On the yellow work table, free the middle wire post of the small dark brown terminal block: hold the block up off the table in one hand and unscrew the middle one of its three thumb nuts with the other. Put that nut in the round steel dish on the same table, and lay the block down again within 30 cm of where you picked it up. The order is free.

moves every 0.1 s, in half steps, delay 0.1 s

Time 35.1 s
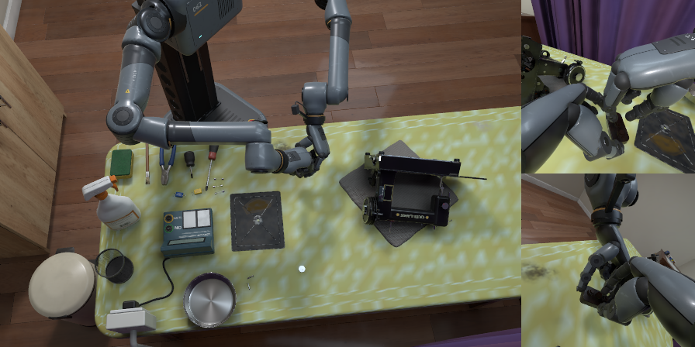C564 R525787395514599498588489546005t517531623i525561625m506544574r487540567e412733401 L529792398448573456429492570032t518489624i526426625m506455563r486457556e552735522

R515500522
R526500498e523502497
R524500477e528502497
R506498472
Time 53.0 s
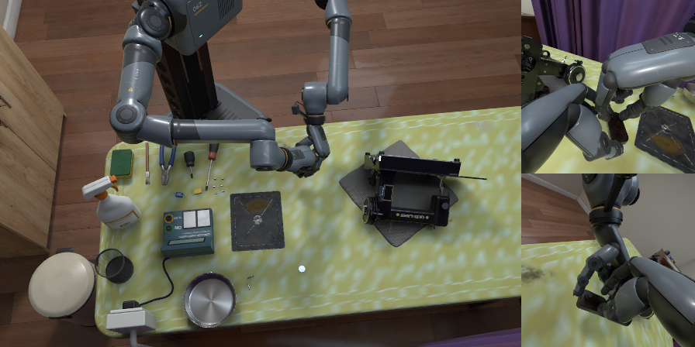C564 R528787394513599497588490546005t517531623i525562625m506544575r487540567e414731401 L529792398448573456429492570032t517489624i526426625m506455563r486457556e552735522

R474498524
R492500529
R514500520
R528500497
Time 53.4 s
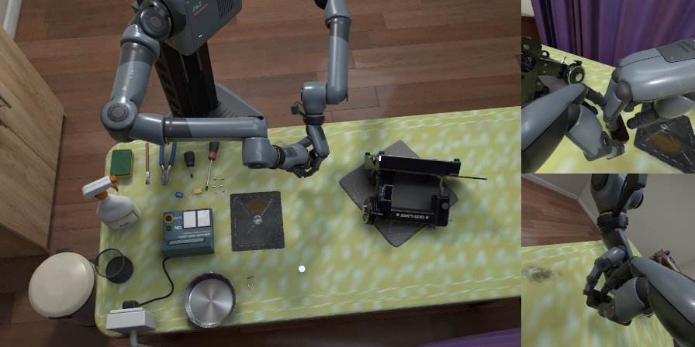C564 R524787398513599497588490546005t517531623i525562625m506544575r487540567e410730401 L529792398448573456429493570032t518489624i526426625m506455563r486457556e552735522

R526500476
R507498474
R484498481t500501500
R472500503
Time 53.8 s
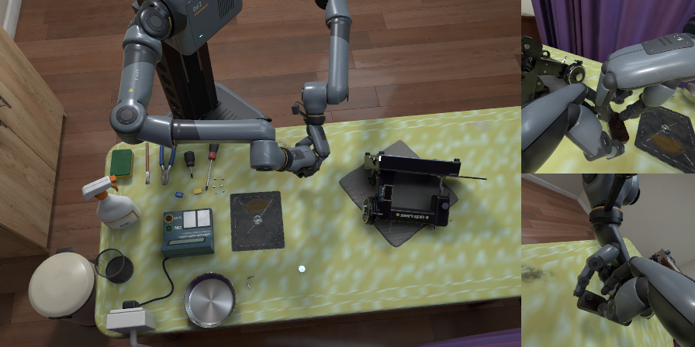C564 R528787394513599497588490546005t517531623i525562625m506544575r487540567e414731401 L529792398448573456429492570032t518489624i526426625m506455563r486457556e552735522

R474500524e470484502
R494500528
R514500520
R526500498
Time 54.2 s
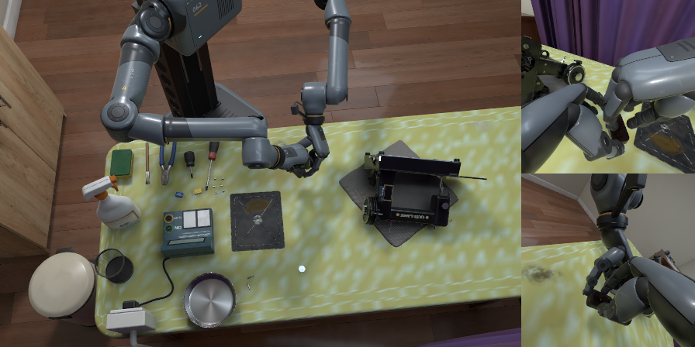C564 R524787398513599497588490546005t517531623i525562625m506544575r487540567e410729401 L529792398448573456429493570032t518489624i526426625m506455563r486457556e552735522

R524500477
R507498474
R487500482
R474500502
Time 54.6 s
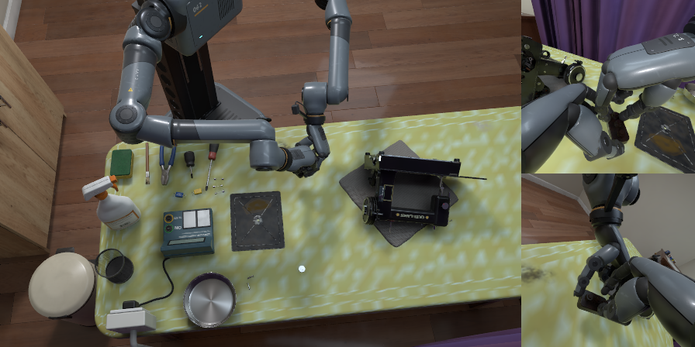C564 R528787395513599497588490546005t517531624i525562625m506544575r487540567e415731400 L529792398448573456429492570032t518489624i526426625m506455563r486457556e552735522

R473500522
R492498529 Lt504466493
R514500520
R528500497
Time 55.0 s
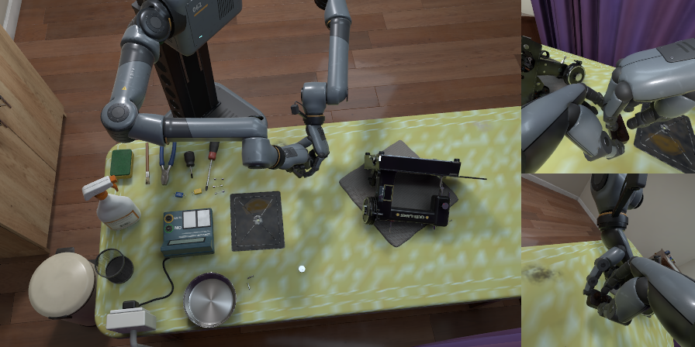C564 R524787398513599497588490546005t517531624i525562625m506544575r487540567e410730401 L529792398448573456429493570032t518489624i526426625m506455563r486457556e552735522

R527500478
R507498474
R484498481
R472500503e474486502
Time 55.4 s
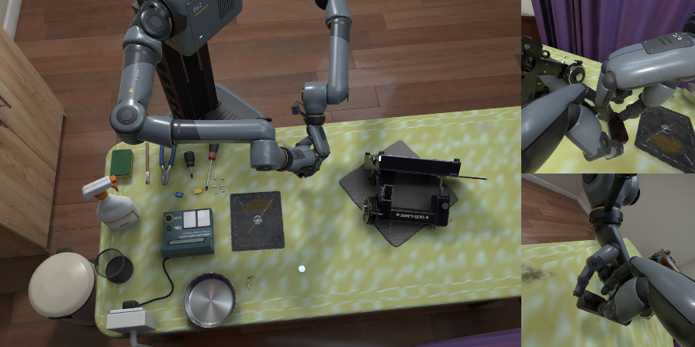C564 R528787394513599497588490546005t517531624i525562625m506544575r487540567e414731401 L529792398448573456429492570032t517489624i526426625m506455563r486457556e552735522

R474500524
R492500529
R514502520
R528500497
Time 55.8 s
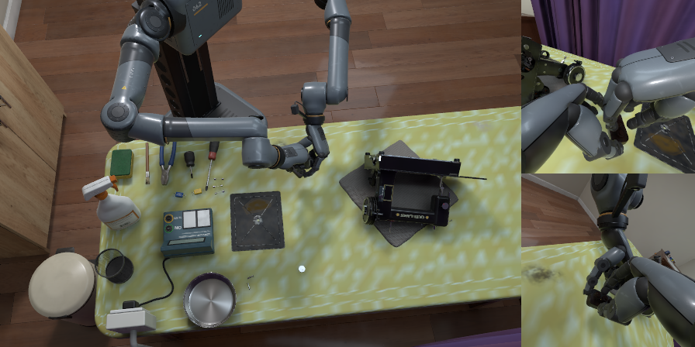C564 R524787398513599497588490546005t517531624i525562625m506544575r487540567e410729401 L529792398448573456429493570032t517489624i526426625m506455563r486457556e552735522

R526500476
R507498474
R484498481
R472498503
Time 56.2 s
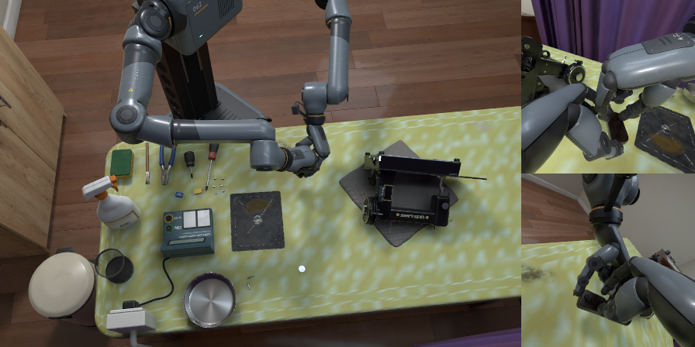C564 R528787395513599497588490546005t517531624i525562625m506544575r487540567e415731401 L529792398448573456429492570032t517489624i526426625m506455563r486457556e552735522

R474498524
R494500528
R514502520
R521502501504502503500
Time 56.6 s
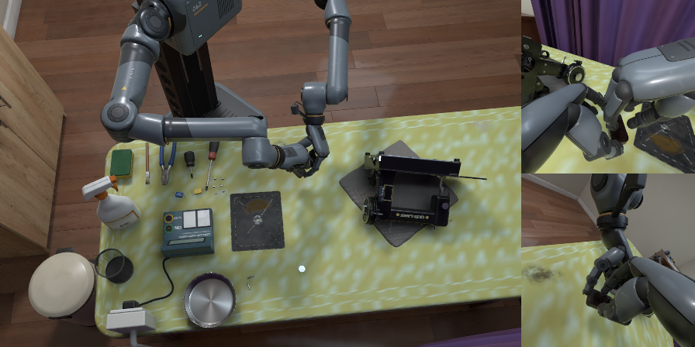C564 R524787398513599497588490546005t517531624i525562625m506544575r487540567e410730401 L529792398448573456429493570032t517489624i526426625m506455563r486457556e552735522

R514500482507506505500
R504500485506508504500 Lt507467493
R496502496504508503500
R496502500501506502500
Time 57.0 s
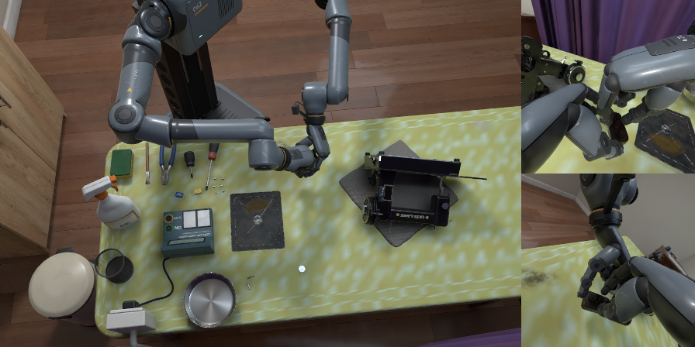C564 R527787396510599500590491542005t517531624i525562625m506544575r487540567e414731401 L529792398448573456429492570032t517489624i526426625m506455563r486457556e552735522

R498500501
hold
hold
Rt500502500i500497500
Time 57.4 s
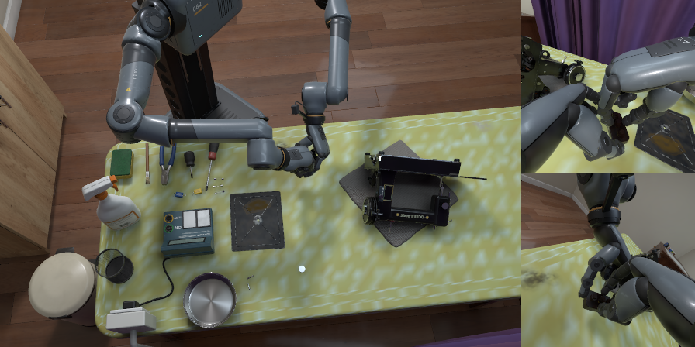C564 R526788396510600500591491540005t517531624i525562625m506544575r487540567e413731401 L529792398448573456429492570032t518489624i526426625m506455563r486457556e552735522

Rt500505500i500495500
Ri500495500
Rt500502500i500494500
Rt501503499i500497499
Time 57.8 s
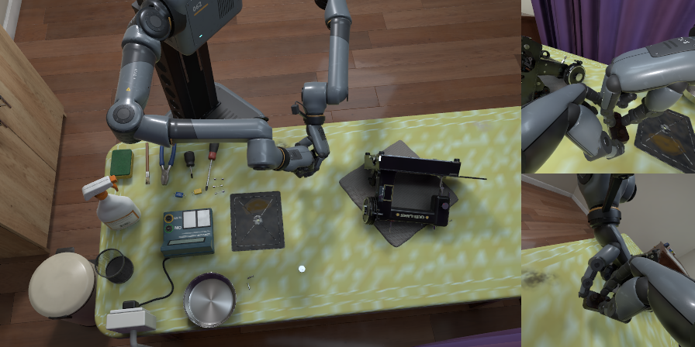C564 R526788396510600500591491540001t517533624i524558625m506544575r487540567e413731401 L529792398448573456429492570032t518489624i526426625m506455563r486457556e552735522

Rt501507498i500494497m500500498r500500498
Rt501509497i499493496m500500497r500500497
R500498500t501510497i499492497m500500497
R500494500m500500497r500500497
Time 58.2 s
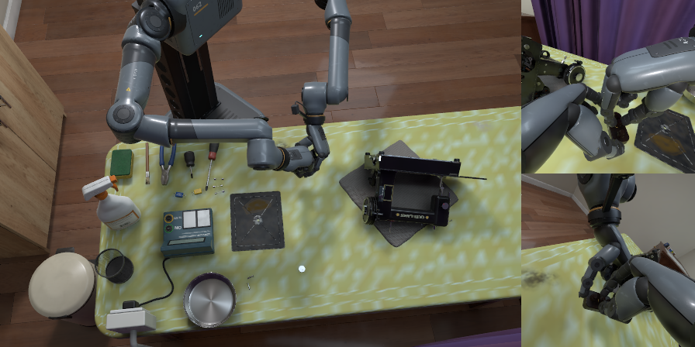C564 R526788396510600500591491540000t516535623i524557624m506544572r487540565e413731401 L529792398448573456429492570032t518489624i526426625m506455563r486457556e552735522

R500492500t502508498m500500497r500500497
R500490500t502505499i499494498m500500497r500500497e504488498
R500488500t503503500i500496499m500500497r500500497
R500486500r500501498
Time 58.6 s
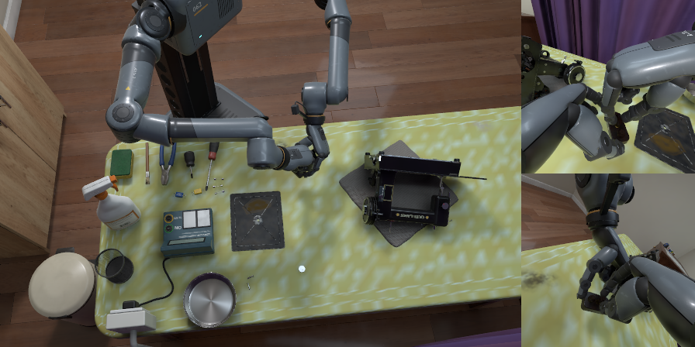C564 R526786396510600500591491540000t516535623i524557625m506544569r487540561e413729401 L529792398448573456429492570032t518489624i526426625m506455563r486457556e552735522

R499482503t502504499r500501500
R499480503m500500501 Lt504467493
R500480500
R500482500
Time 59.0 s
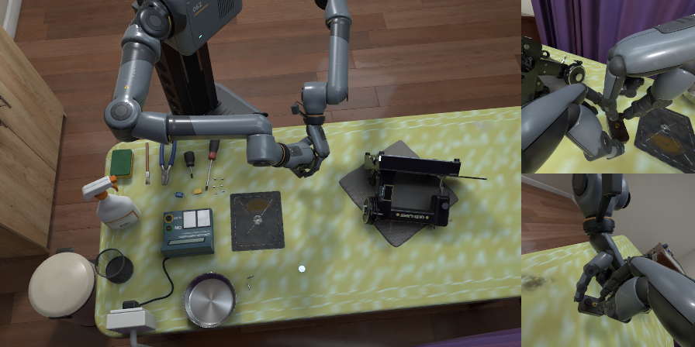C564 R526782396510600500591491540000t517534624i524557625m506544568r487541561e413727400 L529792398448573456429493570032t518489624i526426625m506455563r486457556e552735522

R500488500
hold
hold
hold
R494500492501506497500
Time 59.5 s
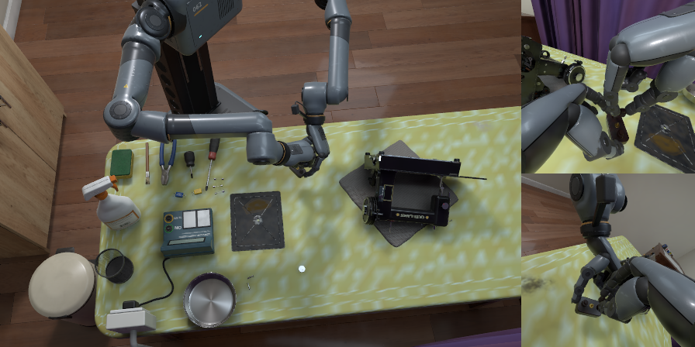C564 R526780396510600500591491540000t517534624i524557625m506544568r487541561e413727400 L529792398448573456429492570032t517489624i526426625m506455563r486457556e552735522

R485500483499514494500
R472500467497524486500
R463500452497534479500
R456500442496542478500 L500500496500496500500
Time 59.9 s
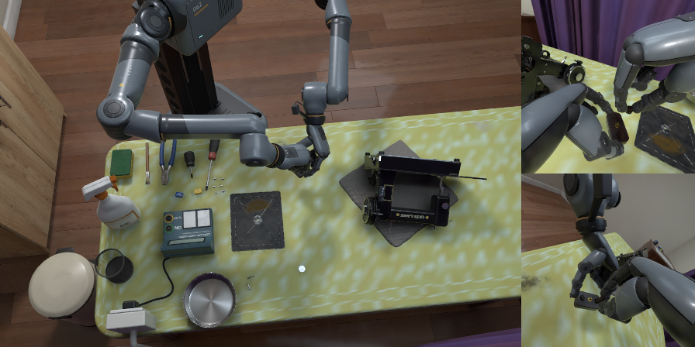C564 R524780392515599498594486530000t517534624i524557625m506544568r487541561e407726401 L529792398448573456429492570032t517489624i526426625m506455563r486457556e552735522

R452500439495546476500 L500504491500490500500
R455500444497544475500t501506498i500494498 L501510484500484500500
R460502451497540477500m500500499r500500499e445526520 L502512477500480500500
R461504452497538479500t501507498i500493497m500500498r500501499 L502516472502476499500
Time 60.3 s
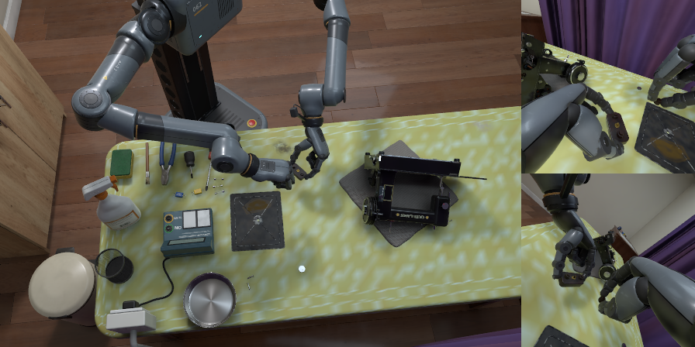C564 R514780378530595487595470498000t517534623i524557625m506544568r487541561e392722406 L529793396451573452424492565032t517489624i526426625m506455563r486457556e551735519

R459506449497540479500t501507498i499492497m500500497r500501498 L502518468502470499500
R457504441496544478500t501508498r500501498 L502518463500466500500
R452506430497550477500t502508498m500501498r500501498 L503518461499464498500
R446506422498554479500m500501498r500501498 L503524461499464498500
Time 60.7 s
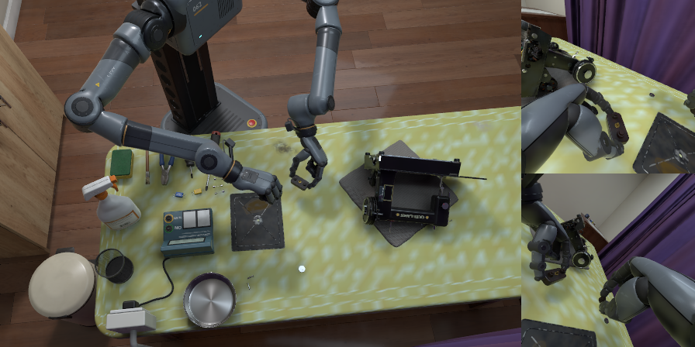C564 R506780367539589474584455471000t516535623i524557625m506544566r487542559e382737412 L530797389462573443412492547032t517489624i526426625m506455563r486457556e545736511

R443508417500556482500 L504530462500466500500
R443510417502556486500 L503538470502472499500
R442510415504556489500 L501546484501484497500
R441510411507556492500 L499546494499492498500
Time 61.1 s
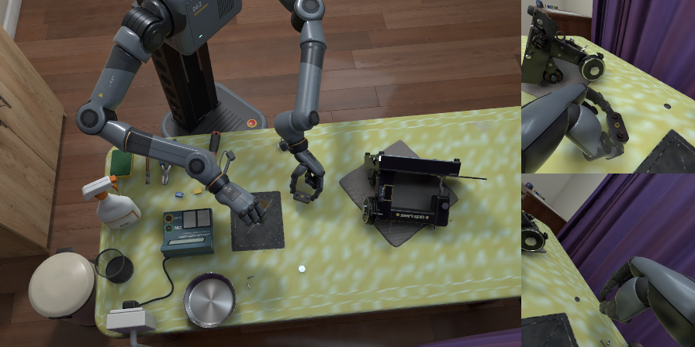C564 R494781349537583459559445441000t516535623i524557625m506545564r486543557e381760421 L532804380477574436404492525032t517489624i526426625m506455563r486457556e532740500

R440510409512554496500e538528497 L502532499
R441512408513552500500e543510483 L501522502
R441512408515552504500e550502475 L500514500
R441514408518550505500e558494469 L500510500
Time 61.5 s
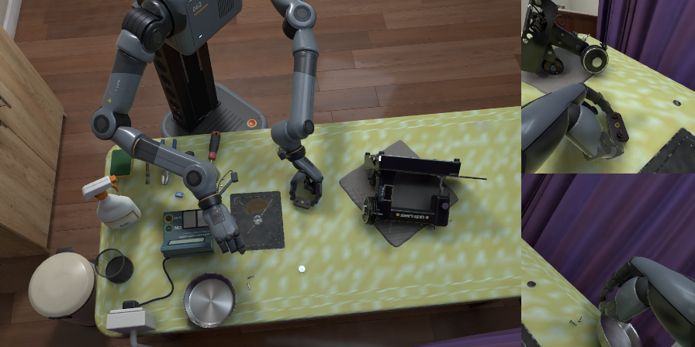C564 R479784327520586454526450417000t516535623i524557625m506545564r486543557e391766419 L532812379480573435403493522032t517489624i526426625m506455563r486457556e527744498

R441516408521548505500e565488465
R442522410521548505500e574484464 L500502500
R445532416521546505500
R456550433518536505500
